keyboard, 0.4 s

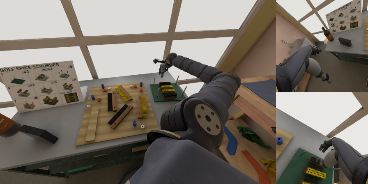R 204 464 689, 0 100 0, 0 0 100, 30, tips 15 24 125, 24 69 126, 6 69 125, -10 41 63, -22 39 56. L -463 142 -108, 0 100 0, 79 0 -61, 96, tips 15 12 123, 21 -106 124, 4 -106 125, -13 -107 122, -28 -104 102. Base. Head -52 44. Camera 604, 0 70 71, 100 0 0

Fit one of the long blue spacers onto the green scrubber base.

R> a82 r10 s2 e7 ring 0 0 1 little 1 0 2
